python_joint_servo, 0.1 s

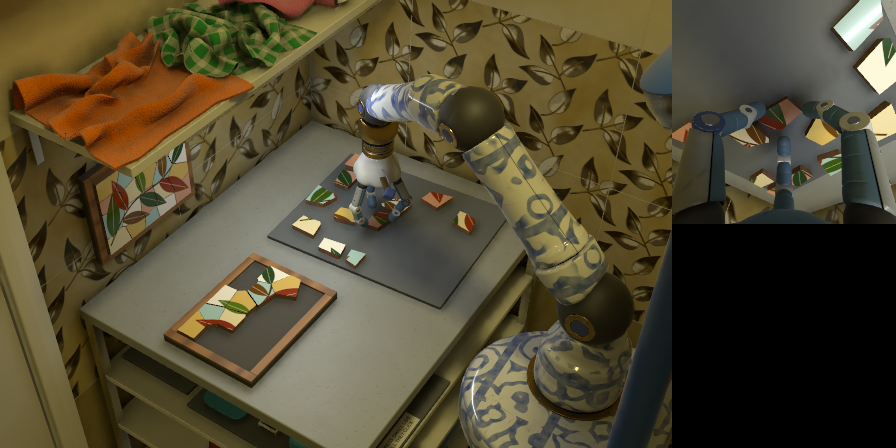R joints 3 41 -26 86 19 58 -49, 549 -187 39, 0 0 -100, 96 27 0, 49, tips 0 -32 146, 28 16 147, -29 16 147. Torso joints 441. Base. Camera -162 1028 1206, 42 -63 -65, -84 -55 -1
arm.servo_j([0.059, 0.715, -0.447, 1.500, 0.334, 1.007, -0.859])
arm.gripper.move(0.049)
arm.move_thumb(0.000, -0.032, 0.146)
arm.move_index(0.028, 0.016, 0.147)
arm.move_middle(-0.029, 0.016, 0.147)
torso.move(0.441)
base.move(0.000, 0.000, 0.000)

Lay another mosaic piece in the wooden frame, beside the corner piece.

arm.servo_j([0.046, 0.736, -0.467, 1.507, 0.362, 0.989, -0.879])
arm.gripper.move(0.048)
arm.move_index(0.027, 0.016, 0.147)
arm.move_middle(-0.028, 0.016, 0.147)
